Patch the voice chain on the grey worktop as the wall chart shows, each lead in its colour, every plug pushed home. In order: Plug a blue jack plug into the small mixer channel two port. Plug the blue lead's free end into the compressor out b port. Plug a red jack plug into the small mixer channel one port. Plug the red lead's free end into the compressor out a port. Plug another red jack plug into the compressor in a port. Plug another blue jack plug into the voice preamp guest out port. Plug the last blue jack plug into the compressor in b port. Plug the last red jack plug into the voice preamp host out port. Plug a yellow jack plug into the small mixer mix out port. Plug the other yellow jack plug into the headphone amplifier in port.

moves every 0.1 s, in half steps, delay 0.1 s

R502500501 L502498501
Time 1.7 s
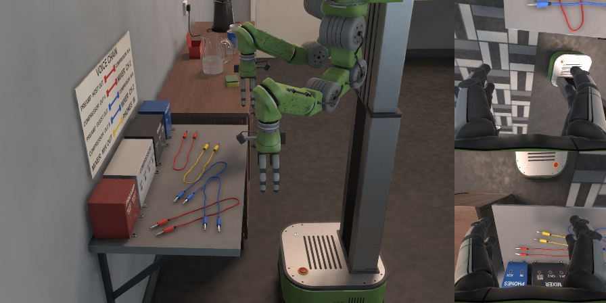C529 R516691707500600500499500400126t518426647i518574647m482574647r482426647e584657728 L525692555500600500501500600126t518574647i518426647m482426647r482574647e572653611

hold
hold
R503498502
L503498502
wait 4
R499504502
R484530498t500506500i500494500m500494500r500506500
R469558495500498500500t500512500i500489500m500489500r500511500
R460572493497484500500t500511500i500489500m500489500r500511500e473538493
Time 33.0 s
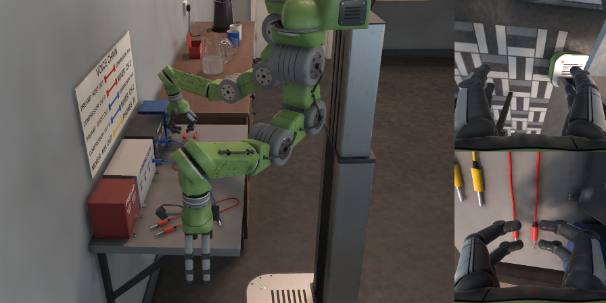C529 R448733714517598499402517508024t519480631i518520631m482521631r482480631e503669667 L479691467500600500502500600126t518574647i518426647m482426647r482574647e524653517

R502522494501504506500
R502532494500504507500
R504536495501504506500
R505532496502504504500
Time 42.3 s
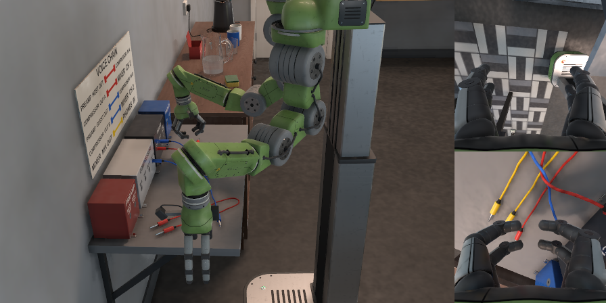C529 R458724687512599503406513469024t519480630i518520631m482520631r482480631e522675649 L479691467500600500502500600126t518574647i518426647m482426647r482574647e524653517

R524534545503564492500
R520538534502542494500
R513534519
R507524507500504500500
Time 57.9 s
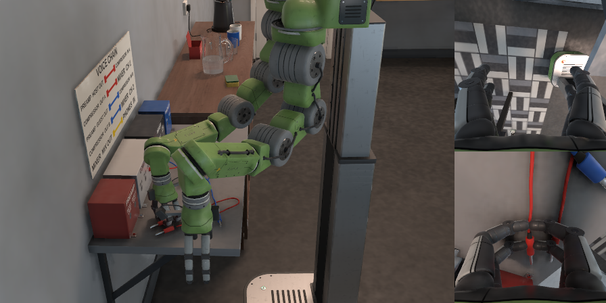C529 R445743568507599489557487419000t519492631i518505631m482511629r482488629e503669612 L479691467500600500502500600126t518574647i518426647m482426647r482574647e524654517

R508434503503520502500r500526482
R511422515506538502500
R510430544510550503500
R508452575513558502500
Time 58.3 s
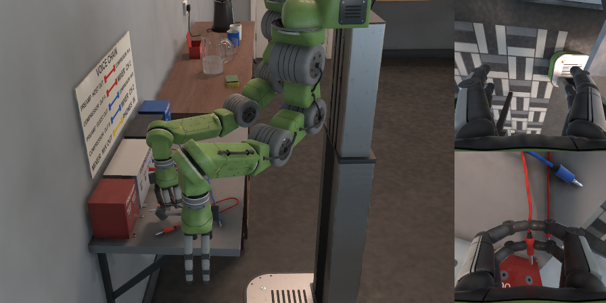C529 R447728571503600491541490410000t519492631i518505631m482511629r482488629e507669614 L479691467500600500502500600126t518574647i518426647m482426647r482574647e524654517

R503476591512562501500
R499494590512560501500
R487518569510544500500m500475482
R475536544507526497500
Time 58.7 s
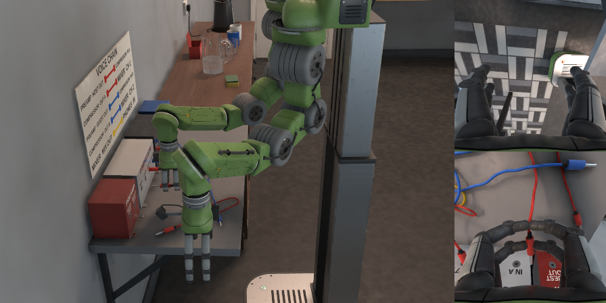C529 R448723590499600498500498400000t519492631i518505631m482511629r482488629e514672622 L479691467500600500502500600126t518574647i518426647m482426647r482574647e524654517

R473538520
R479532505
R488518499502500501500
R496508499
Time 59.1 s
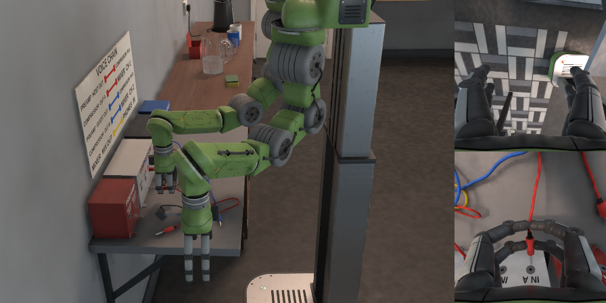C529 R443730595500600500493500400000t519492631i518505631m482511630r482488630e511673623 L479691467500600500502500600126t518574647i518426647m482426647r482574647e524654517

hold
hold
Ri500473478
hold
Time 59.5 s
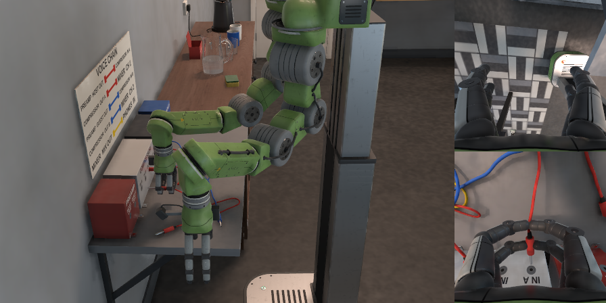C529 R443730595500600500493500400000t519492631i518505631m482511630r482488630e511673623 L479691467500600500502500600126t518574647i518426647m482426647r482574647e524654517

R496502495
R486500495500504497500t500518485
R477500498501506496500
R474500498500504497500
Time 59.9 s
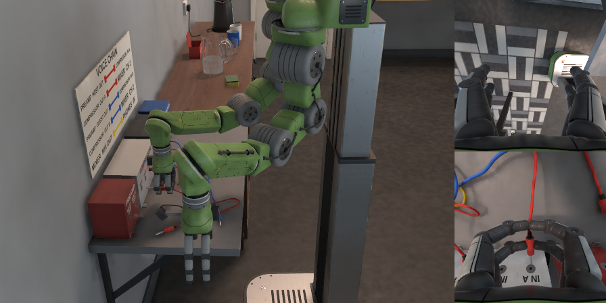C529 R441730595501600500491500400000t519492631i518505631m482511630r482488630e510673623 L479691467500600500502500600126t518574647i518426647m482426647r482574647e524654517

R474502498
R473504500
R471502499
R470502498
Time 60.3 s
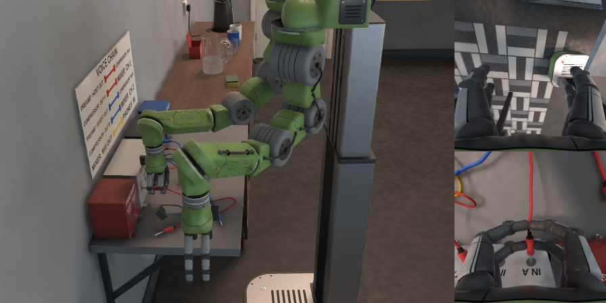C529 R435730595502600500490500400000t519492631i518505631m482511630r482488630e505670622 L479691467500600500502500600126t518574647i518426647m482426647r482574647e524654517

R467500498
R466502500
R463500500
R466500500
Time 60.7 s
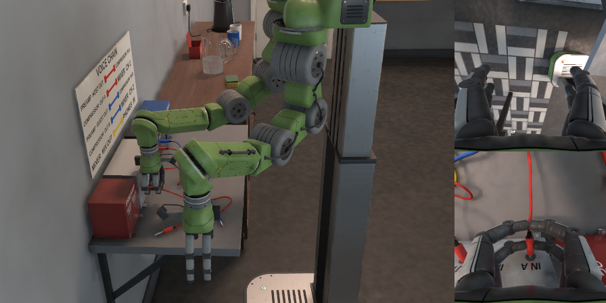C529 R431730595502600499490500400000t519492631i518505631m482511630r482488630e500668620 L479691467500600500502500600126t518574647i518426647m482426647r482574647e524654517

hold
R492502497
R500502497
R500502497
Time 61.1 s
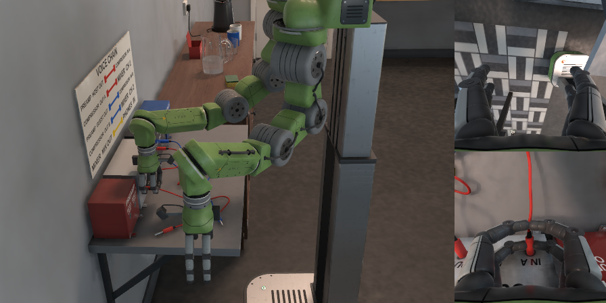C529 R430730595501600499490500400000t519492631i518505631m482510630r482488630e499667620 L479691467500600500502500600126t518574647i518426647m482426647r482574647e524654517

hold
hold
hold
R498502496
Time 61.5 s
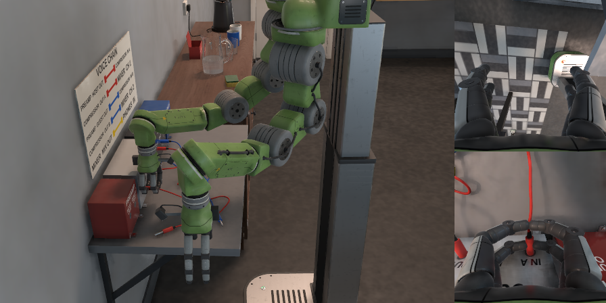C529 R430730595501600499490500400000t519492631i518505631m482510630r482488630e499668620 L479691467500600500502500600126t518574647i518426647m482426647r482574647e524654517

Rt500514489i500479483m500480486r500521486
Rt500501495i500496494m500494495r500508495
Rt500490500i500511499m500507500r500495500
Rt500488501i500515501m500510501r500492501
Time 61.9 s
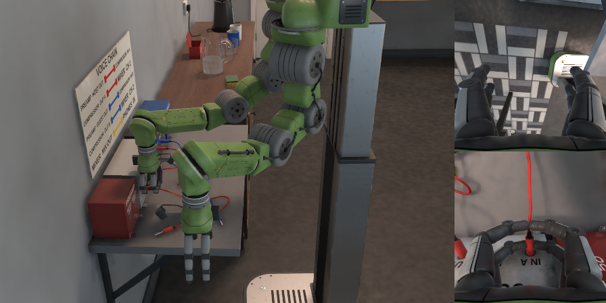C529 R430730595501600499490500400002t519489629i518507629m482512629r482486630e499668620 L479691467500600500502500600126t518574647i518426647m482426647r482574647e524654517

Rt500489501i500515502m500510501r500492501
R500504497t500495500i500508501m500506501
Rt500499499i500502500m500501500r500499500
R501502498t500501500
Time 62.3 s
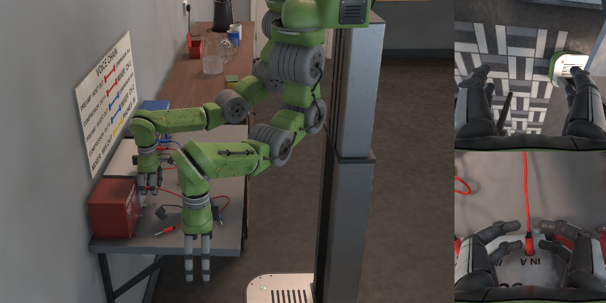C529 R430730595501600499490500400025t519479631i518521631m482521630r482479631e499668620 L479691467500600500502500600126t518574647i518426647m482426647r482574647e524654517

R508490496
R519474494
R544466490500496500500
R568468488501488498500
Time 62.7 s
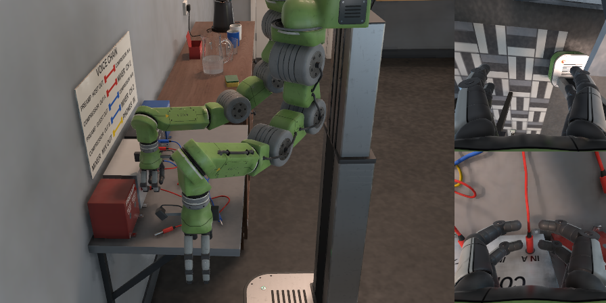C529 R435724595501600499491499400024t519480631i518520631m482520630r482480631e504669621 L479691467500600500502500600126t518574647i518426647m482426647r482574647e524654517

R570478482501464498500
R556492477498436499500
R546504471498422499500
R540508469498420499500
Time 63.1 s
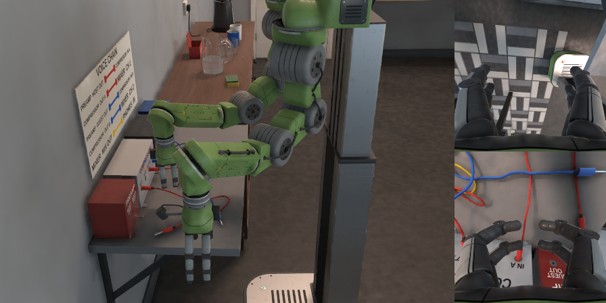C529 R447721592501600499524499403024t519480631i518520631m482520630r482480631e512670623 L479691467500600500502500600126t518574647i518426647m482426647r482574647e524654517

R538510468497420498500
R538510468498418496500
R538510468500418497500
R538510468497420498500
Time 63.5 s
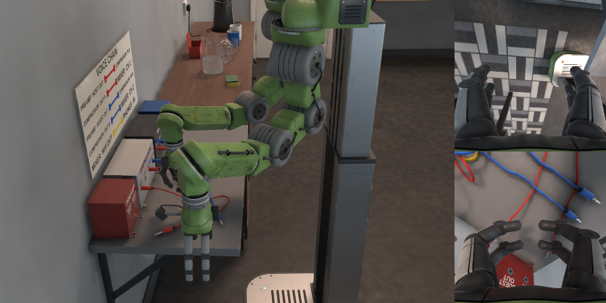C529 R456722585503600499579497439024t519480631i518520631m482520630r482480631e517670622 L479691467500600500502500600126t518574647i518426647m482426647r482574647e524654517

R538512468498420496500
R537514470500420497500
R535516469500420497500
R535522469498420496500
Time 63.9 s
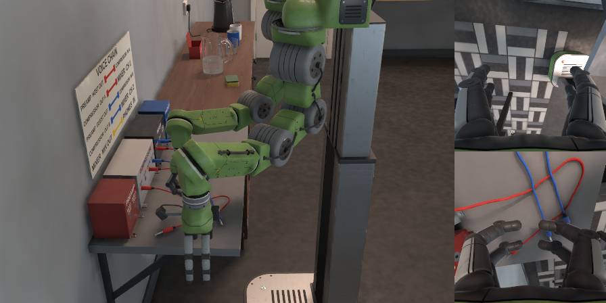C529 R464724579505600500599495487024t519480631i518520631m482520630r482480631e519669621 L479691467500600500502500600126t518574647i518426647m482426647r482574647e524654517

R534530470498436496500
R533542472500456497500
R524542478500478500500
R516536485
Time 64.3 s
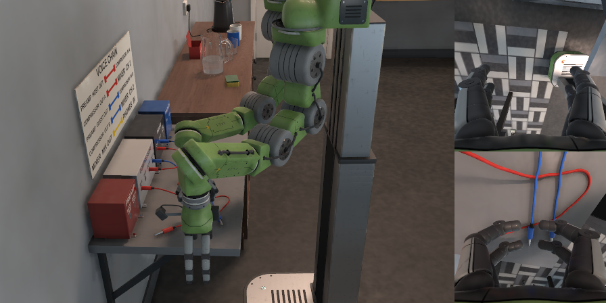C529 R471731573507600502595493530024t519480631i518520631m482520630r482480631e522670619 L479691467500600500502500600126t518574647i518426647m482426647r482574647e524654517

R507522490
R502512494
hold
hold
R500518497499508504500
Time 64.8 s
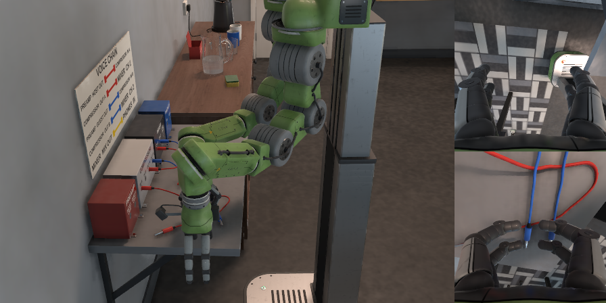C529 R472734573507600502595493530024t519480631i518520631m482520630r482480631e523671619 L479691467500600500502500600126t518574647i518426647m482426647r482574647e524654517

R500530497497516508500
R500540497499520509500
R498542496499518509500
R500540497
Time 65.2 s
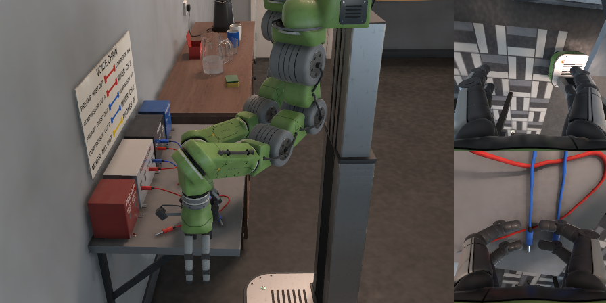C529 R472738573502600500598498521024t519480631i518520631m482520630r482480631e524674621 L479691467500600500502500600126t518574647i518426647m482426647r482574647e524654517

R500530497499504502500
R498518496
R498510496
hold
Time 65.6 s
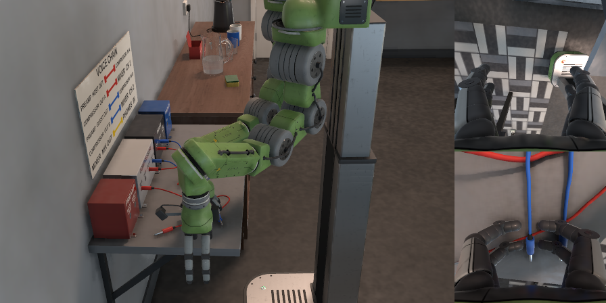C529 R472743573500600499599500516024t519480631i518520631m482520630r482481630e525676621 L479691467500600500502500600126t518574647i518426647m482426647r482574647e524654517

hold
Rr500498502
hold
hold
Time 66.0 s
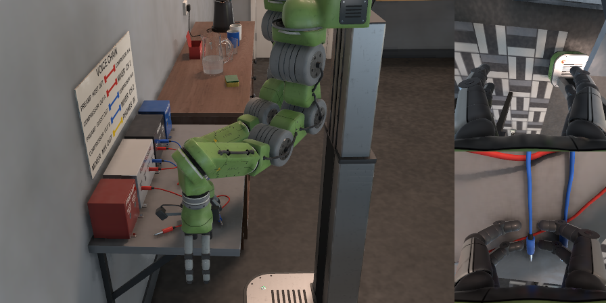C529 R472744573500600499599500516024t519480631i518520631m482520630r482481629e525676621 L479691467500600500502500600126t518574647i518426647m482426647r482574647e524654517

Rt500504500i500496500m500496500r500502502
Rt500505500i500495500m500495500r500503501
Ri500495500r500504501
Rt500503500i500495500m500495500r500504501
